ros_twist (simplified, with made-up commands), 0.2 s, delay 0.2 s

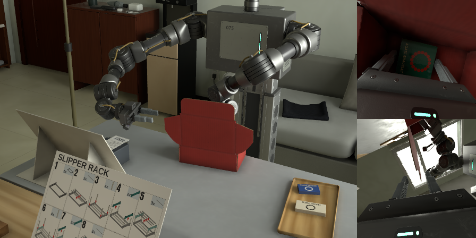R 563 -205 957, -14 99 0, -98 -14 15, 45. L 452 41 779, 45 7 -89, 14 -99 0, 99. Base. Camera 2063 701 1684, -82 -43 -39, -47 88 1

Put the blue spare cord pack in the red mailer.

right_twist: {linear: {x: 0.000, y: 0.000, z: 0.000}, angular: {x: 0.00, y: 0.00, z: 0.00}}
right_gripper: {position: 0.045}
left_twist: {linear: {x: 0.000, y: 0.003, z: 0.203}, angular: {x: 0.00, y: 0.00, z: 0.00}}
left_gripper: {position: 0.099}
cmd_vel: {linear: {x: 0.000, y: 0.000}, angular: {z: 0.00}}
